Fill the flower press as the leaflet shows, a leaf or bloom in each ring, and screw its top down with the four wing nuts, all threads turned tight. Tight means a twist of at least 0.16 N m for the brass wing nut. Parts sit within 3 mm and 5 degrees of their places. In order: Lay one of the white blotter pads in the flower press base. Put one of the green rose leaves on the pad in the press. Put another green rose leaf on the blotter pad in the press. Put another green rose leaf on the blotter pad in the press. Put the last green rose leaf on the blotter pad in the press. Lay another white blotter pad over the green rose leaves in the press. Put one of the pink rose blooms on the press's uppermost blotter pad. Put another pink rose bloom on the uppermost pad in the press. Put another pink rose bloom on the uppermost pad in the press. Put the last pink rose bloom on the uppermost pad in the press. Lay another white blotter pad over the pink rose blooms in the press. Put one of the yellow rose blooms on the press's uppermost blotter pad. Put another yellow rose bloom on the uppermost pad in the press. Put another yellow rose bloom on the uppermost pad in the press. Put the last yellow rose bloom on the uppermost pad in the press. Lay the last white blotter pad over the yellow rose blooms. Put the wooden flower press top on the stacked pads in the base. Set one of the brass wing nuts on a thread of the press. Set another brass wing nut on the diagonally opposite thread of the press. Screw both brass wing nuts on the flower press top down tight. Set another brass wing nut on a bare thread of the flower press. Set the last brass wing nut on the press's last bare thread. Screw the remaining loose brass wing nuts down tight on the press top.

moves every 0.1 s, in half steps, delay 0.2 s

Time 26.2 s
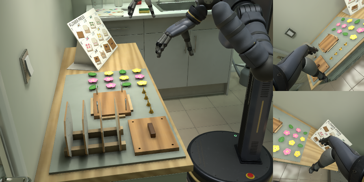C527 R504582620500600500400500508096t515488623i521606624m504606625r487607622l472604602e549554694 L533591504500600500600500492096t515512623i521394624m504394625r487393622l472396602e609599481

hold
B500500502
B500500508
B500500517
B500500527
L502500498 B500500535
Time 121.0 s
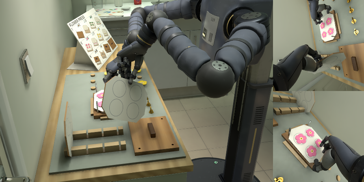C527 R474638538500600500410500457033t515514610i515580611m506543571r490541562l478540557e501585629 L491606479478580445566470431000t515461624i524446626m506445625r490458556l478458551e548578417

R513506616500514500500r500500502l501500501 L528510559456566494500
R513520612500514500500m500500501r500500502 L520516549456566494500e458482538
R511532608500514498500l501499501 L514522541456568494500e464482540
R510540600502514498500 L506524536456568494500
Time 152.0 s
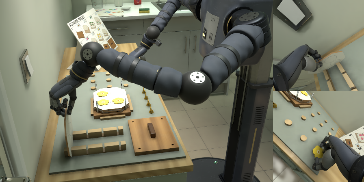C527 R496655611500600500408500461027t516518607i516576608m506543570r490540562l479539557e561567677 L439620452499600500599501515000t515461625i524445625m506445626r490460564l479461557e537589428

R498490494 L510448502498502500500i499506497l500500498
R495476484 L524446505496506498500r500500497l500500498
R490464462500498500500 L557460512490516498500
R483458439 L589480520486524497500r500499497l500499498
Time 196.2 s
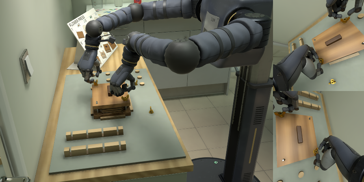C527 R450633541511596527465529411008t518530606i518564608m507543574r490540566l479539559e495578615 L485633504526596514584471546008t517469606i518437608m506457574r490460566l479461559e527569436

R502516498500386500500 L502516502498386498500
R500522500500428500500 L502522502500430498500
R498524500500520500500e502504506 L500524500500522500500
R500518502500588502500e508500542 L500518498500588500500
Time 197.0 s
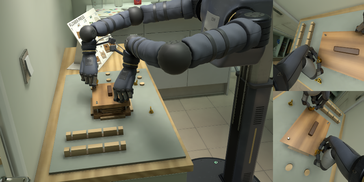C527 R450639541502595530494530405008t517530606i518564607m507543574r490540566l479539559e495580612 L485638504520596521566471569008t518469606i518436608m506457574r490460566l479461559e525571439

R500502504500602500500 L498502502500602500500i500501500
R500500504500604500500 L498500502500604500500
R502502504500604500500 L498500502500604500500t499500500
R502500502500604500500e495492484 L498500502502602500500
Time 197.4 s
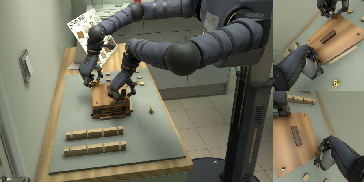C527 R450639541524595517422530445008t517530607i518564608m507543574r490540566l479539559e495577617 L485639503529596497595470493009t518470607i518436608m506457574r490460566l479461559e531569431

R502500504500602500500 L498500504502602500500
R504500500500600500500 L500500502500602500500
R504502500500602500500i500499499 L500500502500600500500
R504502500500604500500e492506454 L500500502500602500500t499499499i500501499e485508519
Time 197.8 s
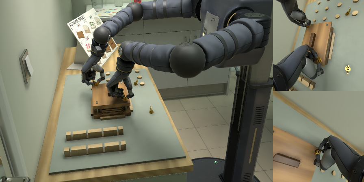C527 R451639541529596495406529516009t517530607i518564609m507543574r490540566l479539559e494577612 L484639503519595478562470427009t518470607i518436608m506457574r490460566l479461559e531570430

R504500498500604500500t501500499 L500500502500606500500
R504500498500608500500 L500500502500610500500
R504500498500602498500e496514450 L502498504502604500500
R500494498500526498500 L500492502500528500500
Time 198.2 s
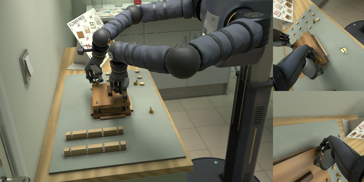C527 R451639540519596478437529572009t517530607i518564608m507543574r490540566l479539559e493578605 L484639503501595470502470405009t518470607i518436608m506457574r490460566l479461559e529572434

R498486500500438500500 L498486500498438500500t499498499e513482479
R498480502500398502500t500501500 L498480498498398500500e521474469
R500480502500392500500 L500480496500392500500t500499500e521474471
R498482500500396500500t499500500i500501500 L500484496500396500500t500501501e519472475
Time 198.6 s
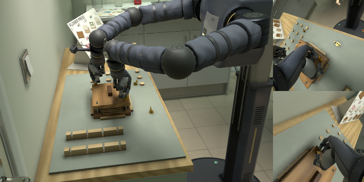C527 R451638540515596475452529583008t518530606i518563608m507543574r490540566l479539559e493579603 L483637504495596471484470406008t517470606i518437607m506457574r490460566l479461559e528572435

R496488500500398500500 L500490496500398500500e511474486
R496494500500400500500 L500494498500400500500e506474494
R498498500500402500500 L502496500500402500500
R498498498500404500500 L502498498500402500500e494482508
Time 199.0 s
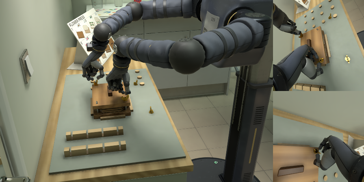C527 R451634541529596496405529514008t517530606i518564608m507543574r490540566l479539559e494574614 L484634503520595478564470429008t517470607i518437607m506457574r490460566l479461559e532565430

R498500498498400500500 L502500498500400500500
R498500498498396500500 L502500498500396500500
R500500498500396500500 L504500500500394500500
R500500498500396500500 L504500502500394500500e475498533
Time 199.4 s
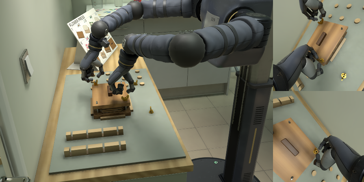C527 R450634541526596515417530453008t517530606i518564608m507543574r490540566l479539559e495575617 L485633503529596495594470483008t517470607i518437607m506457574r490460566l479461559e531563431

R500500498500394500500 L504500502500394500500
R500500498500392500500 L502500502498392500500
R502506496500388500500 L504506502498388498500e472516543
R502518498500386500500 L504518502500386498500
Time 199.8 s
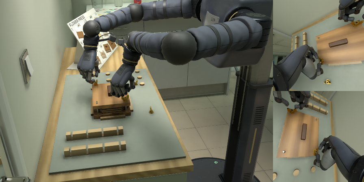C527 R450634541507595529476530408008t517530606i518564608m507543574r490540566l479539559e495578615 L485633504523596518577471556008t517470607i518437607m506457574r490460566l479461559e526563437

R502518498500410500500 L502520502500412500500
R502510498500456500500 L502510500500458500500
Re498500494 Le496496504
hold
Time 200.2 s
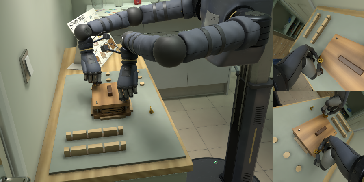C527 R449636540485596525549529418008t517530606i518564608m507543574r490540566l479539559e493580604 L485636505504596529515471595008t517470607i518437607m506457574r490460566l479461559e521569445

hold
hold
R498510502500550500500 L496510498500548500500
R498518502500598500500 L496518498500598500500e513490473
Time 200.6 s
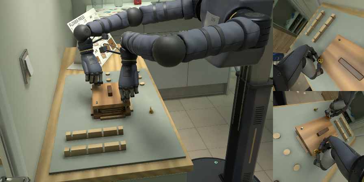C527 R449637540484596525553530420008t517530606i518564608m507543574r490540566l479539559e493580604 L485636505503596529511471595008t517470607i518437607m506457574r490460566l479461559e521568445

R498512504498610500500e510500554 L498512500500610500500e519486467
R498504506498608502500i500499500e508490548 L498504500500608500500i500500501e523488465
R498502504500606500500i500499500 L498502500500606500500
R500502506500606500500 L496502502500606500500
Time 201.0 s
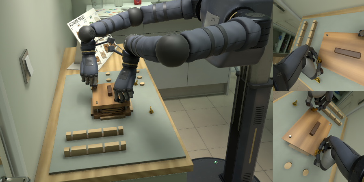C527 R449639541500596530501530404009t517530606i518564608m507543574r490540566l479539559e494581611 L485638504518596523560471574009t517470607i518436607m506457574r490460566l479461559e524566441

R500502506500606500500t501500501e505496518 L496502502500606500500e521492471
R500502504500606500500 L498500502500604500500
R502502504500604500500 L498500502500602500500t500499499e515492481
R502500504500602500500i500498500 L498500502502602500500i500501499e510486490
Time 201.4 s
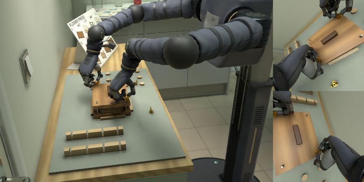C527 R450639541521596521432529433009t517530606i518564608m507543574r490540566l479539559e496579618 L485639504529596502595471507009t517470607i518436608m506457574r490460566l479461559e528565434

R502500502500602500500 L498500502502602500500
R502500502500600500500 L498500502500598500500
R504500500500596500500i499499500 L498498500500596500500
R504500498500598500500t500501499e494506460 L500500502500600500500
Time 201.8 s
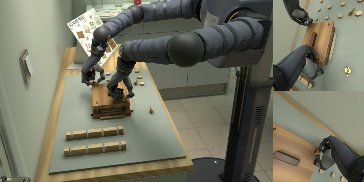C527 R451639541529596500404529501009t518530607i518564608m507543574r490540566l479539559e495580615 L484639503522595481572470438009t518470606i518436608m506457574r490460566l479461559e530563431

R504502498500602500500 L500500502500604500500
R504502498500608500500 L500500502500608498500
R504500498500612498500e498516448 L502500504500612498500e475518535
R502496498500562498500 L500494504500562498500t498499500
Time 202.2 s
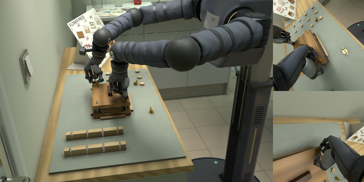C527 R451639541520596479432529567009t517530607i518564608m507543574r490540566l479539559e494582606 L484639503502595470510470405008t519470606i518437607m506457574r490460566l479461559e528567434

R498490500500468500500 L498488500500470498500t497499500
R498482500500408500500 L498482498500408498500e519478471
R500480502500392500500 L502480498500392500500e523466469
R498482500500394500500i500500499 L502482498500394500500t501501500e519462477
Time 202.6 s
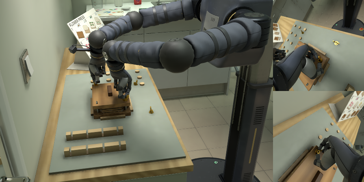C527 R451638540513596474459529586008t517530606i518563608m507543574r490540566l479539559e494583602 L483638504492596472476471407008t518469606i518437607m506457574r490460566l479461559e526569436

R496488500500398500500 L500488498500398500500
R496492500498400500500i500501500 L500490498500400500500
R496492500498400500500 L500494498500400500500e506492494
R500498500500398500500 L502498498500398498500e502540494
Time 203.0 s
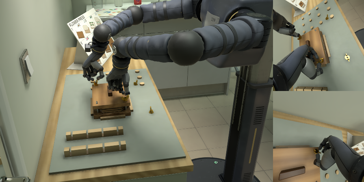C527 R451634541529596494407529521007t517531606i518563607m507543574r490540566l479539559e495579614 L484634503518596476558471424008t517469606i518437607m506457574r490460566l479461559e531560431

R500500498500396500500 L504500498500396498500e496552500
R498500496500394500500 L502502496500392500500
R498500498498392500500 L502502500498390500500
R500500498498390500500 L504500502498388500500e471500535
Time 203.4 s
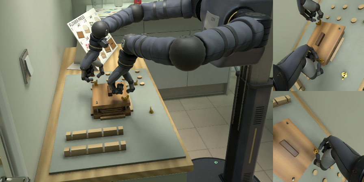C527 R450634541525595516419530449008t517531606i518564608m507543574r490540566l479539559e496579617 L485633503530595496595470487008t517470606i518437607m506457574r490460566l479461559e531567431

R500500498500390500500 L504500502498390500500
R500500498500390500500 L504500500500390498500e472498539
R502506496500388500500 L504506500500388498500
R502516496500386500500 L504516502498386498500e474518545
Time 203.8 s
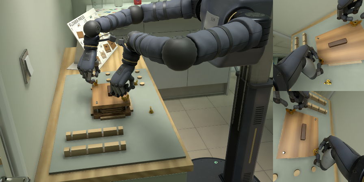C527 R449634541505596529484530406008t517531606i518564608m507543574r490540566l479539559e495580613 L485633504522596519573471562008t517470606i518437607m506457574r490460566l479461559e525567438

R502524500500428500500 L504524502498430498500
R500524502500520502500 L500524500500522500500
R500518504500588500500 L498518500500590500500
R498506504500610500500 L498506500500610500500
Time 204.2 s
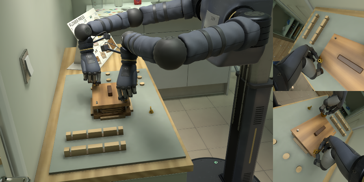C527 R449637540487596526542529414008t517531606i518564608m507543574r490540566l479539559e494581605 L485636505507596528522471593008t517470606i518437607m506457574r490460566l479461559e522570444

R498504504500610500500i500499500e508490546 L498502502500610500500
R498504504500606502500t501499501 L498502500500606500500
R498500504500602502500e503482526 L496500502500602500500e525490471
R500500504500604500500 L496500502502602500500i500500501
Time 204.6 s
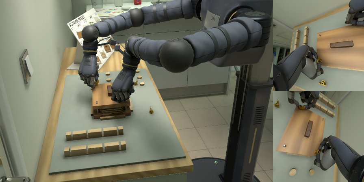C527 R450639541511595528464530412008t517531606i518564608m507543574r490540566l479539559e496582616 L485639504526596513584471545009t518470606i518436607m506457574r490460566l479461559e527569435

R502500504498606500500 L498500502502604500500
R502500504500604500500 L498500502500604500500e511494486
R502500504500602500500 L498500502500602500500
R502500502500600500500e493502472 L498500500502600500500t499499500
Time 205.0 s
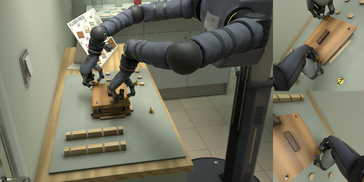C527 R450639541526596514416529455009t517530607i518564608m507543574r490540566l479539559e496580618 L485639504529595494593470481009t518470606i518436608m506457574r490460566l479461559e530568431

R502500500500600500500 L500500500502600500500i500501499
R502500500500602500500e492502462 L498500502500600500500
R504500500500604500500t500501499i499499500 L498500502500602500500
R504500498500606500500 L500500502500606500500
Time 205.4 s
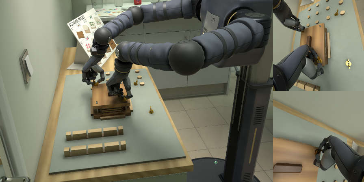C527 R451639541527596489411529535009t518530607i518564608m507543574r490540566l479539559e494581610 L484639503514595474546470416008t518470607i518436608m506457574r490460566l479461559e530569432

R502502498500610498500 L500500502500610500500t498499500e479514529
R502500498500596498500e498512454 L502500502500598498500
R500494498500516500500i500498499 L500492502500518498500
R498486500500430500500 L498486500500432498500
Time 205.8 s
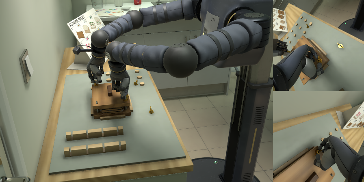C527 R451639540511596473464530589009t517530606i518564608m507543574r490540566l479539559e494584600 L483639504490595472472470409008t518469607i518437608m506457574r490460566l479461559e526572437

R498480502500396500500i500499500e500472548 L500482498500398498500
R498480502500394500500i500501500e502472548 L502480498500394500500
R498484500500396500500e506490544 L500482498500396500500t501501499
R498488500500398500500 L500490496500398500500
